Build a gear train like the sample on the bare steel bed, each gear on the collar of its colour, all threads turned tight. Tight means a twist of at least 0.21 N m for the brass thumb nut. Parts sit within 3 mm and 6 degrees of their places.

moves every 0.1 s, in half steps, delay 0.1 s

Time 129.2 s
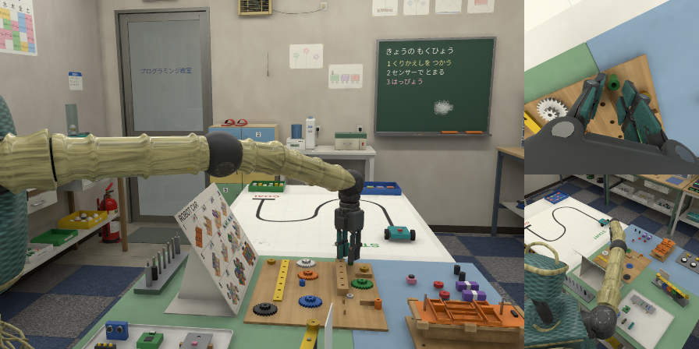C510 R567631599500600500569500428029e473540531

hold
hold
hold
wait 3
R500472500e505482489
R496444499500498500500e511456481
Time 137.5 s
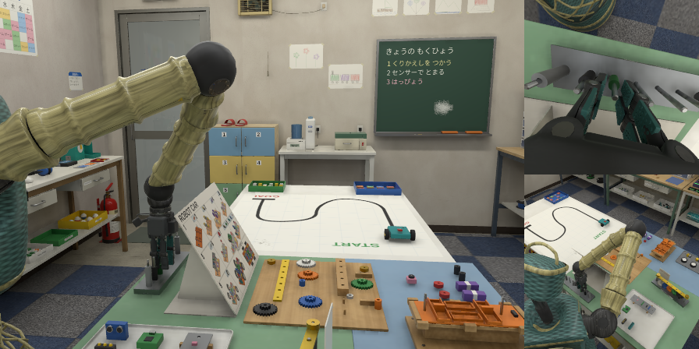C510 R423626578500600500521500598027e472488503

R500386500e481442442
R499374502e477438437
R499372502e475442436
R502372501497504501500e474448437
R508372498497508501500e474452435
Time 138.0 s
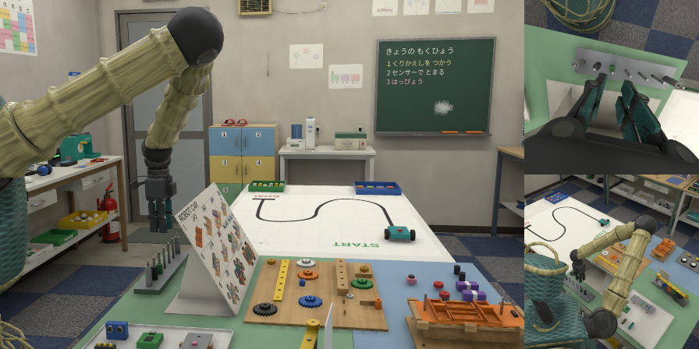C510 R423596578500600501521499598027e466473487

R522382493499516502500e474460430
R540396486500524500503e478470425
R566414477500528500500e484486422
R589432470497530501500e491500420
R607454465497532501500e498514424
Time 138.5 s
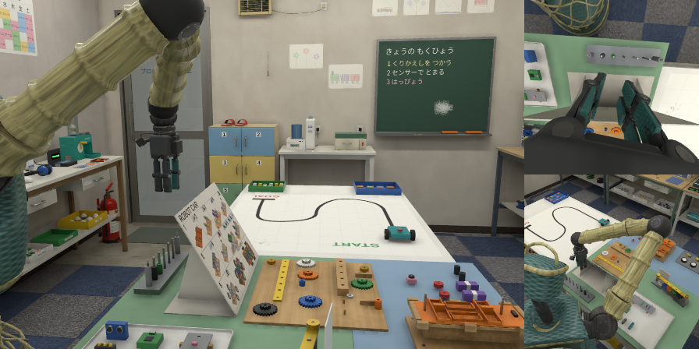C510 R434564574500600501539499592030e460464462

R618474460498534499500e502522432
R621492458498534499500e505526438
R623504457498532499500e505528448
R623516457498532499500e507530457
R623522459499534497500e509530465
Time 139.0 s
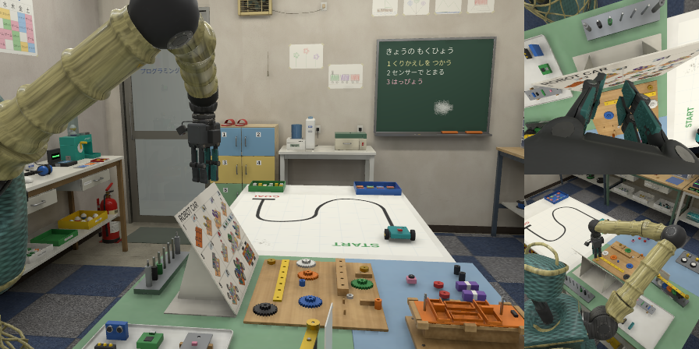C510 R466560563499600500565500576030e461472446

R621530458499534497500e510530473
R620536457498532499500e512530479
R619540459498532499500e513530487
R619544459499534497500e514530493
R616548459499534497500e516530498
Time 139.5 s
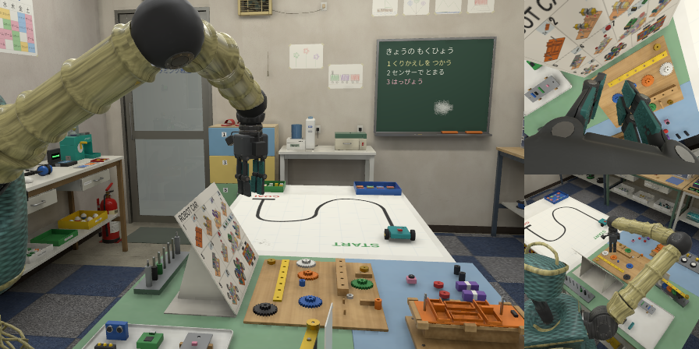C510 R495567553499600500583501556030e464479441

R613550460499532497500e517532504
R613554460499532497500e518532509
R611556459499532497500e519532515
R610560460499534497500e522532522
R609562462499534497500e523536527
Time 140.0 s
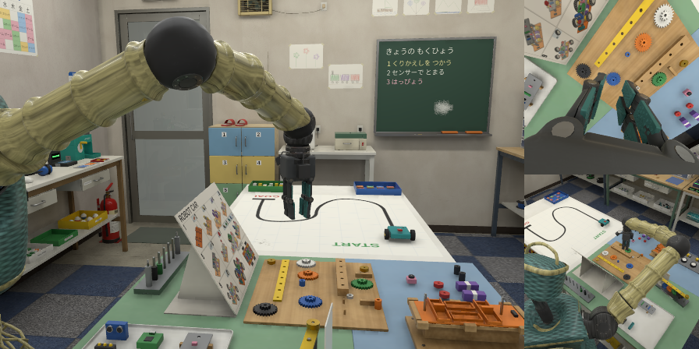C510 R528582541499600500597501525030e470489444

R608566461499532497500e525540531
R605570462499532497500e526544537
R601574464499534497500e527548542
R595576465499530497500e526552544
R585576470499518497500e524556543
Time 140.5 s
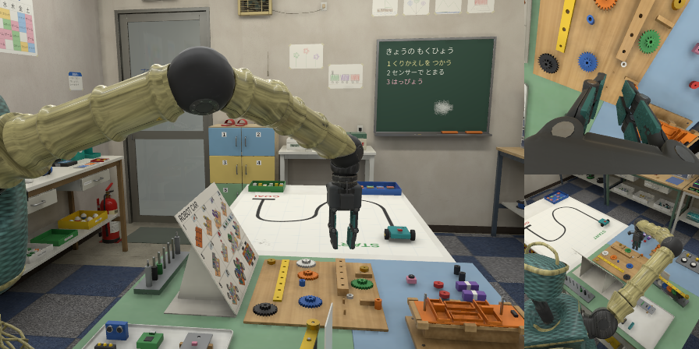C510 R556601531499600500600501495030e477501454

R573574474499508497500e521558538
R554572480e518554534
R536568486e514548526
R517560492
R504548498
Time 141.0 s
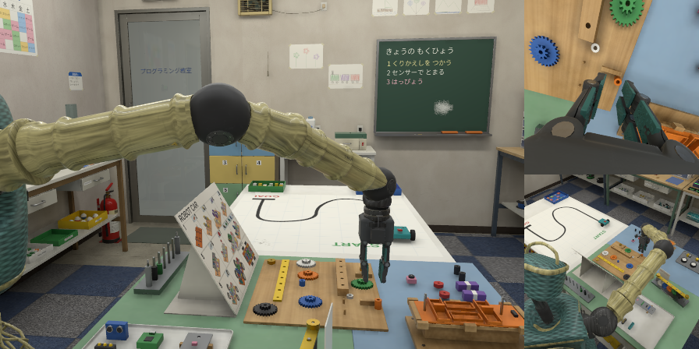C510 R572620526499600500599501489030e481515463

R498534499
R500522500
R499510502
hold
hold
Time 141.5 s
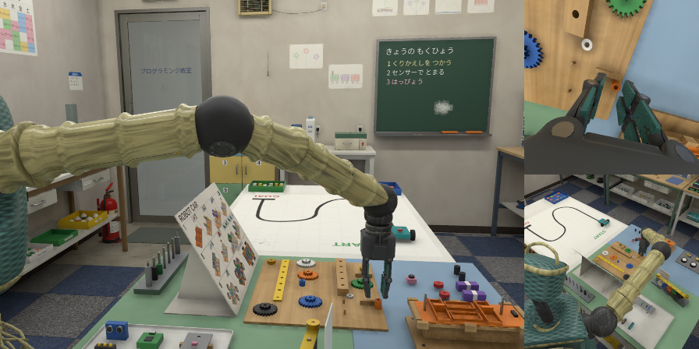C510 R572627526500600500599500489030e482518464

R498500499
hold
hold
hold
hold
R504506501
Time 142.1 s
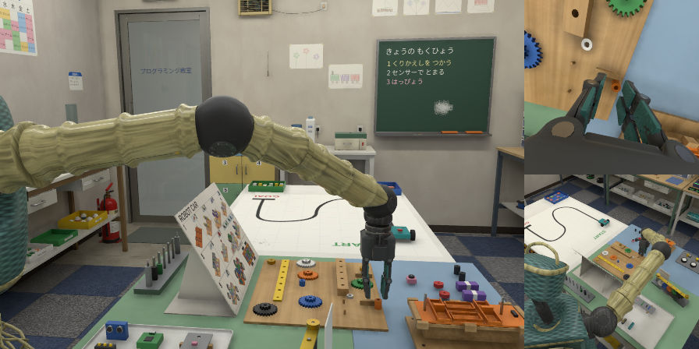C510 R572627526500600500599500489030e482518464

R511514502
R511520502
R504520501
R501516498
R499510502
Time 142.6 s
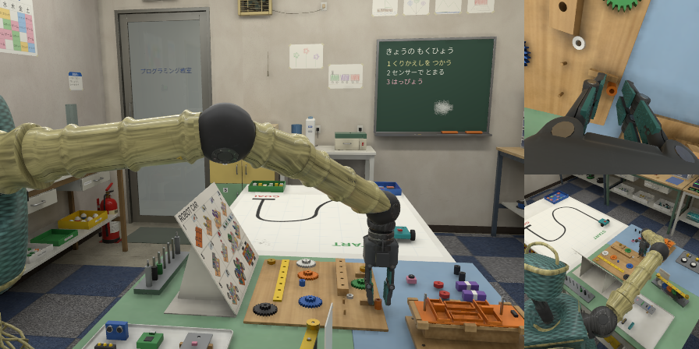C510 R574632526500600500599500489030e483521467

R499506502
hold
hold
R497498501498500499470
hold
